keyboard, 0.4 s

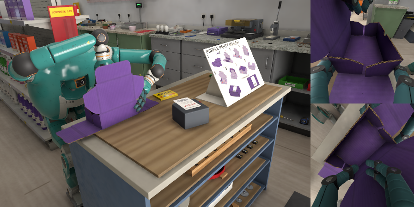R -222 369 974, 6 99 -11, 100 -6 2, 16, tips 0 -17 145, 12 16 146, -12 16 146. L -153 463 1056, -63 51 -59, -69 0 73, 126, tips 0 78 143, 12 -69 148, -12 -68 147. Base. Camera 513, -2 41 91, 100 5 0

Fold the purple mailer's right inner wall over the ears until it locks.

R> d38 r27 s40 x1 thumb 0 1 0 L> x12
